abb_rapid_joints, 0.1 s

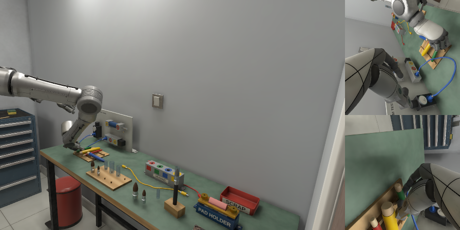R joints 70 46 -118 110 -13 -31 32, 550 -73 25, 67 -6 -74, -18 95 -24, 3, tips 17 36 122, 19 63 123, 7 47 75, -11 44 67. L joints 68 62 -85 133 23 -41 13, 582 79 244, 64 3 -77, -4 100 0, 13, tips 16 -29 122, 18 -71 123, 7 -47 80, -10 -44 71. Torso joints 810. Base. Camera -74 -1258 567, 78 58 -22, 61 -79 6
T_ROB_R: MoveAbsJ [70.1,46.4,-118.4,110.5,-12.7,-30.7,32.3], vmax, fine, tool0;
T_ROB_R: g_MoveTo 2.7;
T_ROB_R: Set_thumb [17.3,35.9,121.8];
T_ROB_R: Set_index [19.0,62.8,123.0];
T_ROB_R: Set_middle [7.2,46.7,74.9];
T_ROB_R: Set_ring [-10.8,43.5,66.6];
T_ROB_L: MoveAbsJ [67.6,62.5,-85.5,132.6,22.5,-41.2,13.1], vmax, fine, tool0;
T_ROB_L: g_MoveTo 13.3;
T_ROB_L: Set_thumb [16.2,-29.5,122.2];
T_ROB_L: Set_index [18.1,-71.3,123.3];
T_ROB_L: Set_middle [7.0,-46.7,80.0];
T_ROB_L: Set_ring [-10.4,-43.7,71.4];
Set_torso [809.7];
Set_base [0.0,0.0,0.0];

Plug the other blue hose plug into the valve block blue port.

T_ROB_R: g_MoveTo 0.0;
T_ROB_R: Set_thumb [17.3,40.5,120.4];
T_ROB_R: Set_index [19.9,57.8,120.5];
T_ROB_R: Set_middle [7.2,46.7,72.8];
T_ROB_R: Set_ring [-10.8,43.5,64.1];
T_ROB_L: g_MoveTo 13.4;
T_ROB_L: Set_thumb [15.9,-29.7,122.2];
T_ROB_L: Set_index [17.9,-71.2,123.1];
T_ROB_L: Set_middle [7.0,-47.2,79.7];
T_ROB_L: Set_ring [-10.4,-43.9,70.7];
